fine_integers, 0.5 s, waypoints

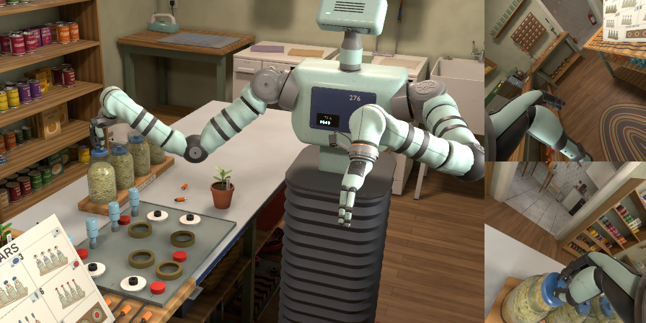R 204 -760 215, 1 0 -100, -45 -89 0, 11, tips 12 28 104, 18 51 105, 3 51 104. L 555 109 322, 0 0 -100, -100 0 0, 81, tips 13 10 103, 18 -89 104, 3 -90 105. Base. Camera 1678 261 901, -87 -31 -39, -34 94 2
20353,-76023,21480,-30551,7267,-109,1099,1236,2757,10422,1823,5106,10544,293,5126,10431,55450,10868,32242,-22209,22208,27,8060,1269,1031,10332,1783,-8903,10426,347,-8952,10525,0,0,0

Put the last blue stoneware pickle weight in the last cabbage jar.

20555,-75897,20932,-30586,7278,-93,0,1346,3687,10113,1712,4389,10228,310,4909,10347,55499,10896,32216,-22217,22213,40,8060,1269,1031,10332,1783,-8903,10426,347,-8952,10525,11,2,-2
